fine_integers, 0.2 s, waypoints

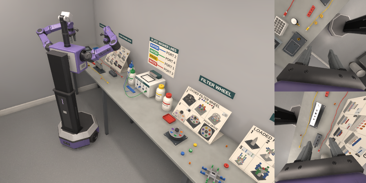R 430 -241 316, 0 8 -100, 100 1 0, 56. L 429 235 317, 0 -9 -100, -100 0 0, 56. Base. Camera -1384 -1295 1108, 78 28 -56, 36 -93 5
43020,-24145,31625,-21728,-21859,-957,5626,42932,23544,31702,21772,-21812,966,5626,0,0,0

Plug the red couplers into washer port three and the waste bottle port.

42979,-24096,31673,-21735,-21866,-954,5626,42881,23566,31713,21776,-21818,981,5626,318,-19,-1236
